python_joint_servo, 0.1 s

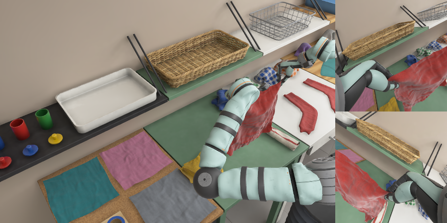R joints 76 68 -48 125 94 -89 104, 480 -126 332, -1 31 -95, 100 5 0, 0, tips 11 35 105, 17 40 105, 2 41 106. L joints 58 53 -24 124 95 -105 103, 481 117 332, -2 -42 -91, -100 6 0, 0, tips 14 -32 106, 19 -40 105, 7 -40 106. Torso joints 238. Base. Camera -69 796 1028, 64 -42 -65, -58 -81 -4
right.servo_j([1.330, 1.192, -0.833, 2.179, 1.649, -1.557, 1.822])
right.gripper.move(0.000)
right.move_thumb(0.011, 0.035, 0.105)
right.move_index(0.017, 0.040, 0.105)
right.move_middle(0.002, 0.041, 0.106)
left.servo_j([1.019, 0.924, -0.416, 2.161, 1.658, -1.835, 1.805])
left.gripper.move(0.000)
left.move_thumb(0.014, -0.032, 0.106)
left.move_index(0.019, -0.040, 0.105)
left.move_middle(0.007, -0.040, 0.106)
torso.move(0.238)
base.move(0.000, 0.000, 0.000)

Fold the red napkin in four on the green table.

right.move_thumb(0.015, 0.054, 0.097)
right.move_index(0.016, 0.026, 0.099)
right.move_middle(0.004, 0.033, 0.102)
left.move_thumb(0.014, -0.054, 0.097)
left.move_index(0.016, -0.028, 0.099)
left.move_middle(0.005, -0.032, 0.102)
